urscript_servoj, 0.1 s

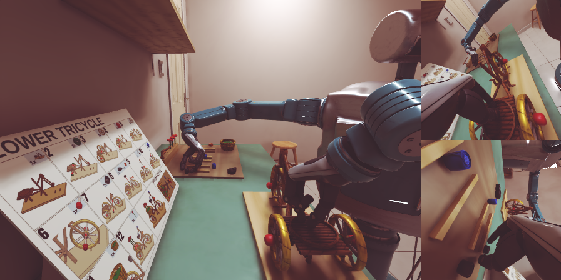R joints 117 95 -110 75 149 -74 -151, 479 -543 826, 70 12 -71, -17 98 0, 18, tips 16 24 125, 15 70 126, 6 44 75. L joints 107 -1 -74 50 110 -80 -56, 580 -81 891, 0 -1 -100, 29 96 0, 0, tips 15 -38 124, 16 -56 125, 6 -44 74. Torso joints 136. Base. Camera 923 10 1121, -69 -67 -25, -69 72 -1
servoj([2.0495, 1.6654, -1.9228, 1.3009, 2.5964, -1.2952, -2.6283]) # right
rq_move(208) # right
set_thumb([0.016, 0.024, 0.125]) # right
set_index([0.015, 0.070, 0.126]) # right
set_middle([0.006, 0.044, 0.075]) # right
servoj([1.8593, -0.0192, -1.2941, 0.8769, 1.9152, -1.4009, -0.9828]) # left
rq_move(255) # left
set_thumb([0.015, -0.038, 0.124]) # left
set_index([0.016, -0.056, 0.125]) # left
set_middle([0.006, -0.044, 0.074]) # left
set_torso([0.136])
set_base([0.000, 0.000, 0.0000])

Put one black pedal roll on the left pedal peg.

servoj([2.0500, 1.6601, -1.9227, 1.2936, 2.5982, -1.2980, -2.6279]) # right
rq_move(217) # right
set_thumb([0.016, 0.028, 0.125]) # right
set_index([0.015, 0.066, 0.126]) # right
set_middle([0.007, 0.044, 0.074]) # right
servoj([1.8363, -0.0225, -1.3048, 0.8690, 1.9061, -1.3895, -0.9979]) # left
set_index([0.015, -0.058, 0.126]) # left
set_torso([0.135])
set_base([0.000, 0.000, -0.0002])
